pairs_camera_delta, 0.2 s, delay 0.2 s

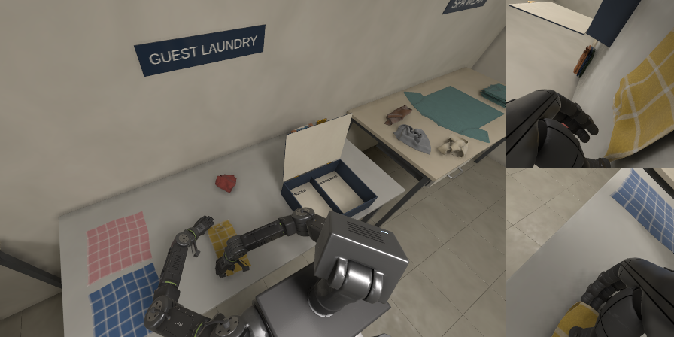R -109 460 1022, 19 57 80, -88 46 -12, 27, tips 13 19 104, 18 59 105, 4 59 105, -10 59 102, -23 60 91. L -223 291 1150, 1 20 98, -70 70 -13, 27, tips 13 -20 105, 18 -59 105, 3 -59 105, -10 -60 102, -23 -61 91. Base. Camera 1116, 5 -64 -77

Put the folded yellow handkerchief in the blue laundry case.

R: position x=-3 y=+6 z=-15 grip=-1 thumb thumb_x=+0 thumb_y=+0 thumb_z=+0 index index_x=+0 index_y=+0 index_z=+0 middle middle_x=+0 middle_y=+0 middle_z=+0 ring ring_x=+0 ring_y=+0 ring_z=+0 little little_x=+0 little_y=+0 little_z=+0 | L: position x=-17 y=-10 z=-3 rotation rx=-0.2 ry=+0.2 rz=-0.1 thumb thumb_x=+0 thumb_y=+0 thumb_z=+0 index index_x=+0 index_y=+0 index_z=+0 middle middle_x=+0 middle_y=+0 middle_z=+0 ring ring_x=+0 ring_y=+0 ring_z=+0 little little_x=+0 little_y=+1 little_z=+0 | base forward=+0 left=+0 turn_left=+0.0
